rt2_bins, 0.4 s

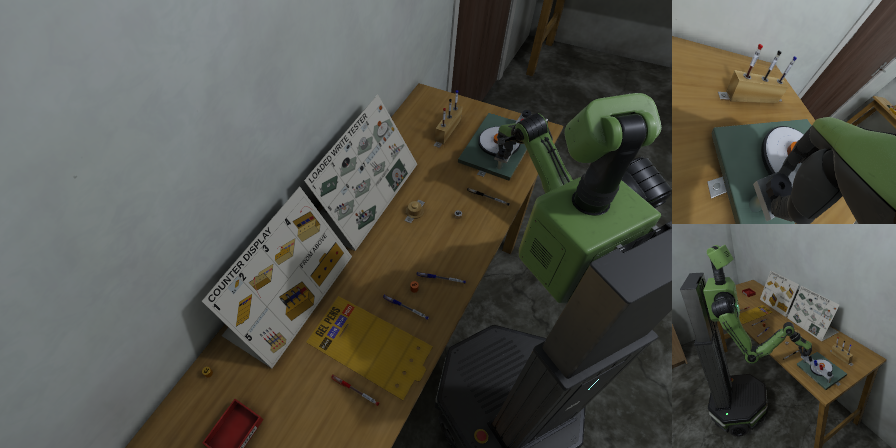R 539 -241 95, 0 1 -100, 94 -33 0, 11, tips 11 29 125, 17 65 125, 6 45 69, -10 42 62. Base. Camera -311 624 1294, 58 -17 -80, -42 -90 -11

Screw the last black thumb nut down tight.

0 128 128 128 128 128 128 206 124 114 131 127 142 131 128 128 128 128 128 128 128 128 128
